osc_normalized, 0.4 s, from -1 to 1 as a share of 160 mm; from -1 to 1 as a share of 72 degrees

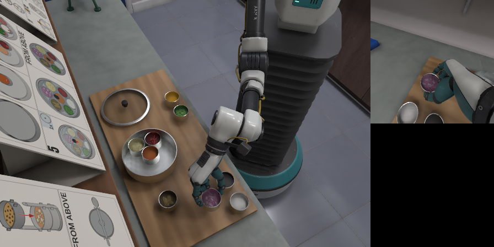R 688 -143 108, 32 34 -88, 73 -68 0, 33, tips 15 14 124, 15 81 125, 6 43 67, -10 40 60, -21 39 54. Base. Camera 1003 -101 886, -56 -20 -80, -31 95 -2

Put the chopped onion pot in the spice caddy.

[-0.140, -0.514, 0.022, 0.002, -0.002, -0.201, 0.62, 0.000, 0.000, 0.000, 0.000, 0.000, 0.000, 0.000, 0.003, -0.019, -0.002, 0.008, -0.018, -0.005, 0.009, -0.019, 0.000, 0.000, 0.000]
